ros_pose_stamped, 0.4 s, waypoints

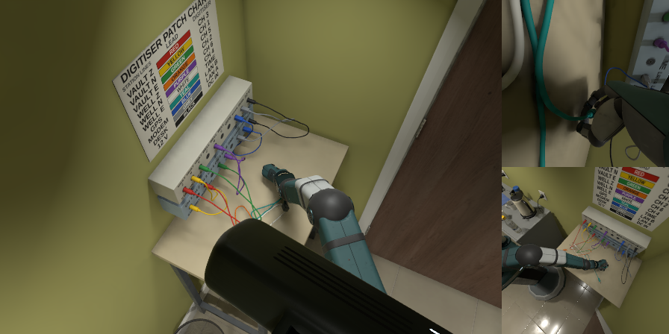R 624 475 853, 72 -5 -69, 8 100 0, 0, tips 18 41 106, 21 50 107, 6 45 63. Base. Camera -100 179 2004, 49 29 -82, 45 -89 -4
pose: {position: {x: 0.6241, y: 0.4749, z: 0.8535}, orientation: {x: 0.035, y: 0.918, z: -0.014, w: 0.395}}
gripper: {position: 0.0000}
thumb: {thumb_x: 0.0180, thumb_y: 0.0406, thumb_z: 0.1060}
index: {index_x: 0.0206, index_y: 0.0503, index_z: 0.1070}
middle: {middle_x: 0.0064, middle_y: 0.0450, middle_z: 0.0631}
base: {forward: 0.0000, left: 0.0000, turn_left: 0.000}

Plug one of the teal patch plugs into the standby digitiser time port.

pose: {position: {x: 0.6242, y: 0.4749, z: 0.8533}, orientation: {x: 0.035, y: 0.918, z: -0.014, w: 0.395}}
gripper: {position: 0.0161}
thumb: {thumb_x: 0.0169, thumb_y: 0.0256, thumb_z: 0.1073}
index: {index_x: 0.0169, index_y: 0.0707, index_z: 0.1078}
middle: {middle_x: 0.0064, middle_y: 0.0430, middle_z: 0.0739}
